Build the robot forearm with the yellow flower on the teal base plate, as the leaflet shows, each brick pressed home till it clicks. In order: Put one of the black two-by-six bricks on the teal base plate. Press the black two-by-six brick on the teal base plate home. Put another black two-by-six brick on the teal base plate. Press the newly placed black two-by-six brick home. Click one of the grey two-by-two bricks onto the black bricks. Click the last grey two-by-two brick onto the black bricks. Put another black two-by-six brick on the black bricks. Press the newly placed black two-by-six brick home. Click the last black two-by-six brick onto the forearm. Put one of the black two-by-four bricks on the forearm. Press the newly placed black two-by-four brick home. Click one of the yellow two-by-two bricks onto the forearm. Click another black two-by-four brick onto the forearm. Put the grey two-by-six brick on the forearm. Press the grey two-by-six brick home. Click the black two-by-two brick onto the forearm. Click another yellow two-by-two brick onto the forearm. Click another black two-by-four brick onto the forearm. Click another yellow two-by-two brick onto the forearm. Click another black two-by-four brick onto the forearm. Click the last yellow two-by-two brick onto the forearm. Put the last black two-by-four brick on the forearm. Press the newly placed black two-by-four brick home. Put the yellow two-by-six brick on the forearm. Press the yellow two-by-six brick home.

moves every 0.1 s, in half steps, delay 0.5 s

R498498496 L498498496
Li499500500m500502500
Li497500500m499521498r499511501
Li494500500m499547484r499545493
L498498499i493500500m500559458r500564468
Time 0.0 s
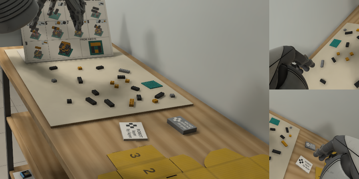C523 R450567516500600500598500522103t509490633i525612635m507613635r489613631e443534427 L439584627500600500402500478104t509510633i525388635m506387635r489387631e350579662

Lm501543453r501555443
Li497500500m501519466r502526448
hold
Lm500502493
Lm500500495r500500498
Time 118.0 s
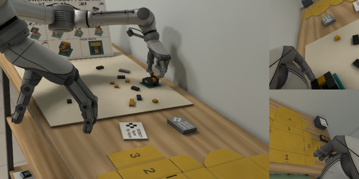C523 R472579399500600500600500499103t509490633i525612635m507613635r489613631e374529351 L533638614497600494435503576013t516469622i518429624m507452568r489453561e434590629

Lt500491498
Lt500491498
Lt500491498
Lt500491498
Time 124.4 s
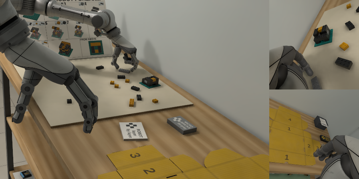C523 R472579399500600500600500499103t509490633i525612635m507613635r489613631e374530351 L501644643502600499406502533034t514484625i516414626m507453580r489456571e390581653

L497498500i501505500
Lt500498500i500505500
Lt500501500i500500499
Lt500498500i500502499
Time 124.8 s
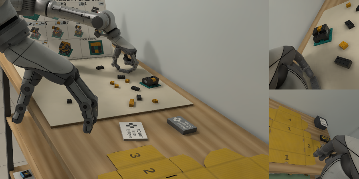C523 R472579399500600500600500499103t509490633i525612635m507613635r489613631e374530351 L501644643502600499406502533027t515480622i517420624m507453580r489456571e390582652

Lt500496499i501505498m500500497r500500497
L499496499t500496500
L499484499t500495499i501506499m500500496r500500497
L500468497500496500500t500494499i501507498m500500497r500500497
L507448490500478500500t501493498i501507498m500500497r500500497
L517436480497460500500t501492499i501508498m500500497r500500497
L528448466497446500500t501491499i501509498m500500497r500500497
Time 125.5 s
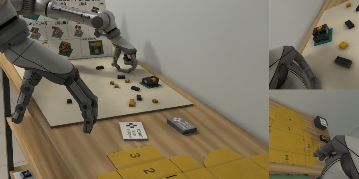C523 R472579399500600500600500499103t509490633i525612635m507613635r489613631e374530351 L501644643502600499406502533025t515479622i517423623m507453580r489456571e390582653

L539470454497440500500
L546488447496436499500t500491498m500500497r500499497
L547496445496434499500
L548500444497434497500t500491498m500500497r500499498
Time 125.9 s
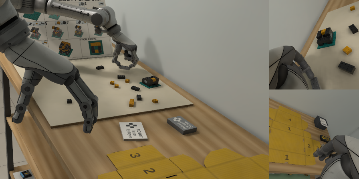C523 R472579399500600500600500499103t509490633i525612635m507613635r489613631e374530351 L502638642502600499404502527025t515480622i517424623m507453575r489456567e390578653

L548500441497438497500
L544506443499450499500t500492499m500499498r500499499
L539512451499464499500
L529514464501480499500
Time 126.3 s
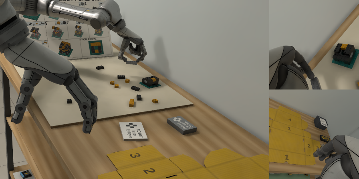C523 R472579399500600500600500499103t509490633i525612635m507613635r489613631e374530351 L509631635502600497401502490025t515480623i517424624m507453572r489456564e397583651

L517514477t501491498r500499499
L507506490
L500502497
hold
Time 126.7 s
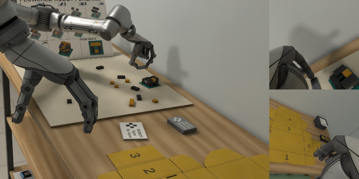C523 R472579399500600500600500499103t509490633i525612635m507613635r489613631e374530351 L521631622505600495418502443025t515480622i517424624m507452569r489455561e413596640

hold
L500502500497500500500
L501506501496500501500
L501510501
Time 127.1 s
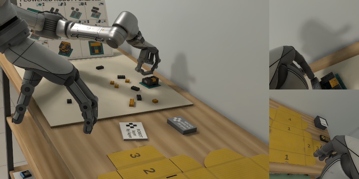C523 R472579399500600500600500499103t509490633i525612635m507613635r489613631e374530351 L525634616506600497424502436026t515480623i517424624m507452568r489454560e420600635

L499512501
L499514501
L499510501
L499504499
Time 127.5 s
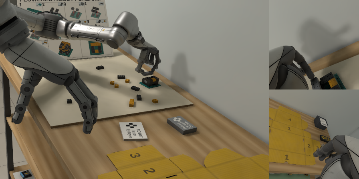C523 R472579399500600500600500499103t509490633i525612635m507613635r489613631e374530351 L526635616506600495423502436026t515480623i517424624m507452568r489454560e420600635

L500500497
hold
hold
hold
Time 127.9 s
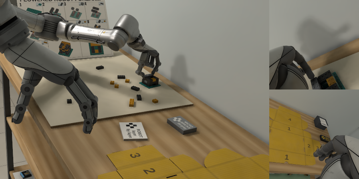C523 R472579399500600500600500499103t509490633i525612635m507613635r489613631e374530351 L526637616505600495423501436026t515480623i517424624m507452568r489454560e420601634

L499506499t501485497i502515494m500500501r500500501
L499510499t502476493i504523489
L497516500t503472492i505526487
L497520500t503471492i505527487
Lt503471492m500500499r500500499
Lt503472492
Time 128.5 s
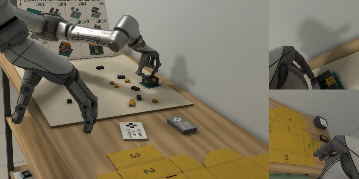C523 R472579399500600500600500499103t509490633i525612635m507613635r489613631e374530351 L526638616505600495423501436026t515480623i517424624m507452568r489454560e420601634

L499514499t502472492
L499510499t502472492
L499506499499498501500t502471492
L497502500499496501500t502478495i504521492
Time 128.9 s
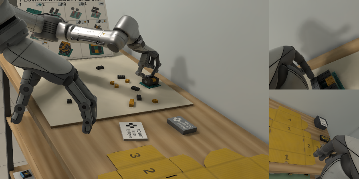C523 R472579399500600500600500499103t509490633i525612635m507613635r489613631e374530351 L526638616506600495423501436026t515480622i517424624m507452569r489454561e420602633

Lt500492499i501507498
L499502499500498500500t500501500i499500500
Li499499500
Lt500502500
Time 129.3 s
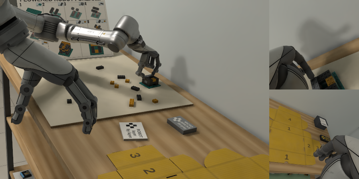C523 R472579399500600500600500499103t509490633i525612635m507613635r489613631e374530351 L526638616506600495423501436026t515480622i517424624m507452568r489454560e421602633

Li500498500
Lt499504502i499496500
Li499491500m500501504r500501503
Li499492501m500501507r500502506
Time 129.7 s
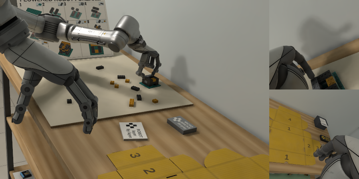C523 R472579399500600500600500499103t509490633i525612635m507613635r489613631e374530351 L526638616505600495425501434026t515480623i518425624m507452568r489454560e421602633

Lt500501501i500496501m500502508r500503507
L497496500t500499500m500500507r500502507
L497490500t500498499i500501500m500500505r500501505
L499484501m500499504
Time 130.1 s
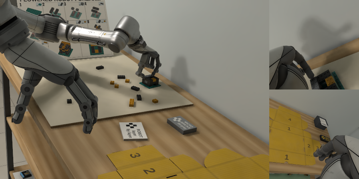C523 R472579399500600500600500499103t509490633i525612635m507613635r489613631e374530351 L526638616505600495425501434029t514482623i517422624m507452568r489454560e421602633

L499484501r500500502
L497490500t500499499i500502499
L494494500501504496500t501496499i501505499
L492496500501506493500t501492499i501509499
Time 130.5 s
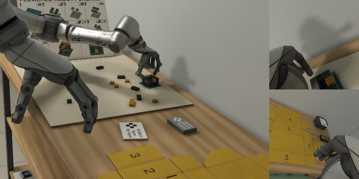C523 R472579399500600500600500499103t509490633i525612635m507613635r489613631e374530351 L526638616505600495425501434034t514484625i516416625m507454576r489457567e421602633

Lt502490499i502510500
Lt501491499i500505500
Li501505500
L497500500i500504500
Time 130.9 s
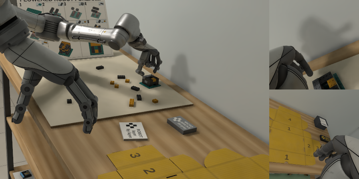C523 R472579399500600500600500499103t509490633i525612635m507613635r489613631e374530351 L526636616505600495425501434032t514483624i516416625m507453580r489457571e421601633

L497500500t500501500i500501500
Lt500495499i500505498m500500499r500500499
Lt500499500i500501500m500501500r500499500
L497500500i500502500
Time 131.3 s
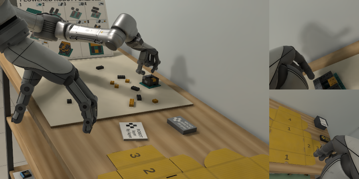C523 R472579399500600500600500499103t509490633i525612635m507613635r489613631e374530351 L525636616508600495423503436017t516473622i518426624m507453580r489457571e419601635

L497502500t500495499i501506498m500500499r500500499
L499506501t500500501i500500501m500499500r500500501
L499516501497500500500t500497500i500502500r500501500
L499524501492502500500t500502501i500497501r500500501
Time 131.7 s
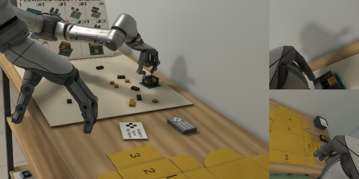C523 R472579399500600500600500499103t509490633i525612635m507613635r489613631e374530351 L525636616508600495423503436014t516471622i518429624m507453580r489457571e419602635

L499530501490502502500m500500501e494506500
L499540501492500503500i500498501
L500540500502500510500i499498502
L500538497513500515500t500498501i500501501m500500499r500500499
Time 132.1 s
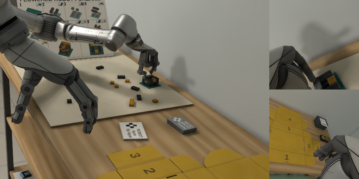C523 R472579399500600500600500499103t509490633i525612635m507613635r489613631e374530351 L525637616508600495423503436007t517467621i519434622m507453579r489456570e419602634

L499538496520500505500t500493500i501506500m500500497r500500497
L494536497517500491500t501488499i502511498m500500496
L493536499501502484500t501487498i502513496r500500497
L493534502487502488500t500490499i502512496m500500497r500500497
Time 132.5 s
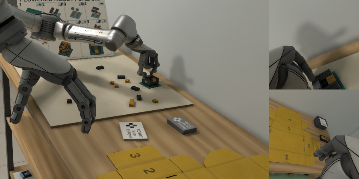C523 R471579399500600500600500499103t509490633i525612635m507613635r489613631e374530351 L526638616509599490423500436009t517467620i519432621m507453580r489456571e418602635

L494522500489502500500t499497501i501510498m500500497r500500497
L496508499496500513500t499501502i501506500
L500492500500500511500t498507503i499497502m500501500r499500500
L499478499t497514504i498489504m500501503r500500503
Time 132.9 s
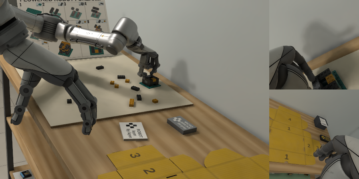C523 R472579399500600500600500499103t509490633i525612635m507613635r489613631e375530351 L526638616508600501423507436005t518463618i519432621m507453578r489456569e420603633

L497468500t497517504i498485504m500500506r500500505
L496468501i498487503r500500505
L497472500r500500503
L500478500
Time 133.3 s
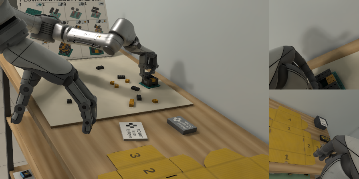C523 R472579399500600500600500499103t509490633i525612635m507613635r489613631e375530351 L525639616512599495423506437000t519454616i520441618m507453574r489456566e418603635

L500486500
Le503490503
hold
hold
